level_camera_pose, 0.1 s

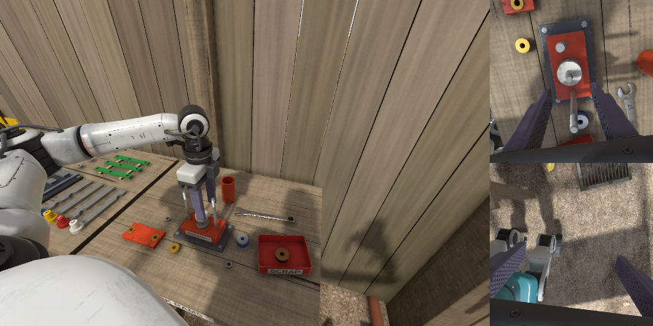R 354 183 -83, 0 100 0, 77 0 -64, 128. L -110 422 399, 0 100 -1, 32 1 95, 56. Base. Camera 545, 0 56 83, 100 0 0
R589546229500600500577500436128 L473605350500600499532501595056 B500500500

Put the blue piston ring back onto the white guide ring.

L484611346500600499532501595056
